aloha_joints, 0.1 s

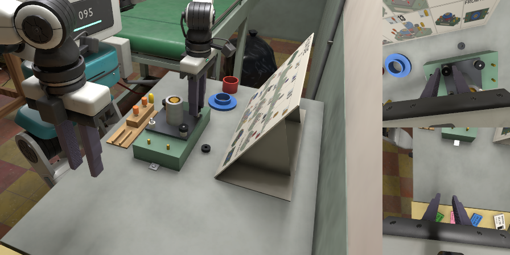R joints 133 51 -124 93 -65 91 114, 469 -321 187, 0 0 -100, 99 17 0, 35. L joints 112 21 -110 93 -69 78 74, 465 73 93, 0 0 -100, 15 -99 0, 35. Torso joints 328. Base. Camera 836 -555 577, -42 68 -61, 84 54 2
[1.958, 0.365, -1.926, 1.619, -1.212, 1.355, 1.295, 0.27, 2.316, 0.895, -2.162, 1.618, -1.131, 1.580, 1.991, 0.27, 0.328, 0.000, 0.000, 0.000]

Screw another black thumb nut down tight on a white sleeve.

[2.003, 0.348, -1.986, 1.619, -1.165, 1.313, 1.731, 0.27, 2.316, 0.895, -2.162, 1.617, -1.130, 1.581, 1.991, 0.27, 0.328, 0.000, 0.000, 0.000]
